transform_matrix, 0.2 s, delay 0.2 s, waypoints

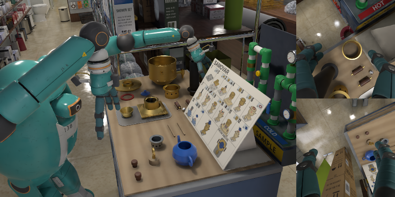R 410 -297 315, 0 0 -100, 0 100 0, 126, tips 0 -75 146, 12 74 147, -12 74 147. L 723 366 160, 46 -9 -88, -25 -97 -3, 105, tips 0 61 146, 12 -61 146, -12 -61 147. Base. Camera 644 -956 727, -15 87 -46, 99 14 -7
right matrix: -1.000 0.002 0.003 0.410 0.002 1.000 0.003 -0.297 -0.003 0.003 -1.000 0.315; gripper: 0.126; thumb: 0.000 -0.075 0.146; index: 0.012 0.074 0.147; middle: -0.012 0.074 0.147
left matrix: 0.851 -0.253 0.459 0.723 -0.237 -0.967 -0.095 0.366 0.468 -0.028 -0.883 0.160; gripper: 0.105; thumb: 0.000 0.061 0.146; index: 0.012 -0.061 0.146; middle: -0.012 -0.061 0.147
base: 0.000 0.000 0.000

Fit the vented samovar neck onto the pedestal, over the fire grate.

right matrix: -1.000 0.002 0.002 0.410 0.002 1.000 0.003 -0.298 -0.002 0.003 -1.000 0.315
left matrix: 0.909 -0.054 0.412 0.726 -0.054 -0.998 -0.013 0.336 0.413 -0.010 -0.911 0.082; thumb: 0.000 0.062 0.146; middle: -0.012 -0.061 0.146
